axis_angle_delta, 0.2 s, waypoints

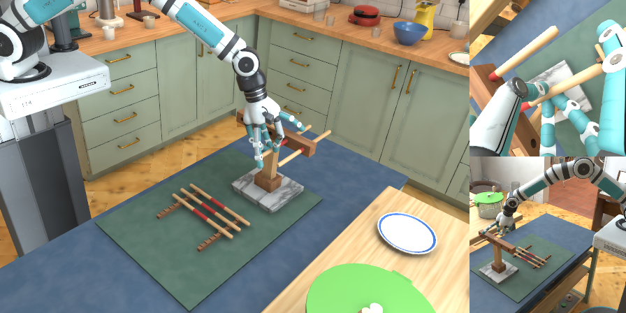R 691 387 243, 37 10 -92, -93 0 -37, 9, tips 0 -12 146, 89 -29 145, 7 11 146, -7 11 145, -105 -34 134. Base. Camera 1232 -384 857, -54 62 -57, 73 68 5

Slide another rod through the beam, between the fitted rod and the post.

position: 0.0 1.7 0.0; rotation: 0.90 -0.35 0.27 0.2; gripper: 0.0; thumb: 0.0 1.5 -0.9; index: 0.1 0.0 0.0; middle: -0.4 -1.1 -0.7; ring: 0.4 -1.2 -0.7; little: 0.1 0.0 0.0
base: 0.0 0.0 0.0
